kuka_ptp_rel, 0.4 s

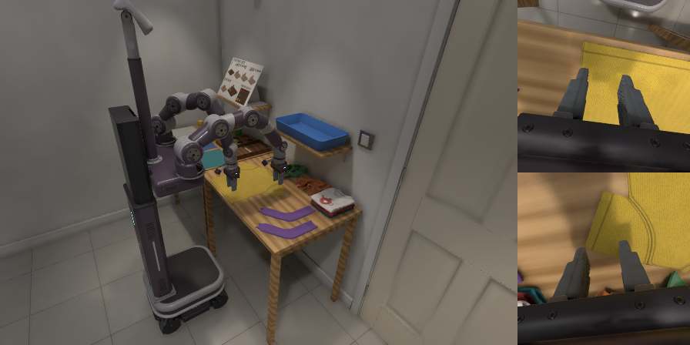R joints 0 59 13 69 0 39 0, 562 -188 91, 1 0 -100, 0 100 0, 38. L joints -51 42 23 97 -4 18 55, 309 -105 87, 1 1 -100, -1 100 1, 38. Torso joints 741. Base. Camera -292 -1295 951, 47 72 -50, 84 -54 2

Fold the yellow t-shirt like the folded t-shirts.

R: PTP_REL {A1 -0.23, A2 1.86, A3 -0.48, A4 -1.78, A5 -0.11, A6 1.05, A7 -0.14}
R: GRIP(35.3)
L: PTP_REL {A1 -0.67, A2 1.52, A3 -0.15, A4 -1.35, A5 1.88, A6 0.59, A7 -1.25}
L: GRIP(35.3)
